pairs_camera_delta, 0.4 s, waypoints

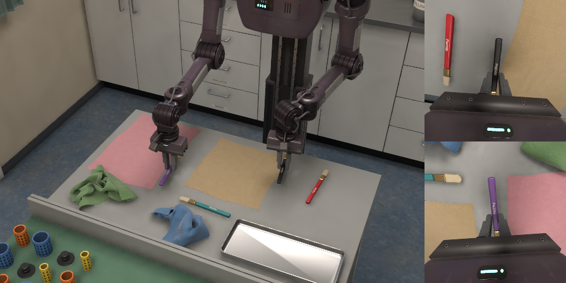R -136 81 1807, 1 78 62, -94 -20 28, 15. L 233 77 1806, 2 78 62, -96 -16 23, 15. Base. Camera 2069, -1 -78 -62

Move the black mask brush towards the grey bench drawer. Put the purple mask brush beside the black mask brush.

R: position x=-6 y=-10 z=+0 rotation rx=+0.1 ry=-2.2 rz=-1.7 grip=-4 | L: position x=-25 y=-1 z=-7 rotation rx=-0.4 ry=-11.9 rz=-9.1 grip=-4 | base forward=+0 left=+0 turn_left=+0.0
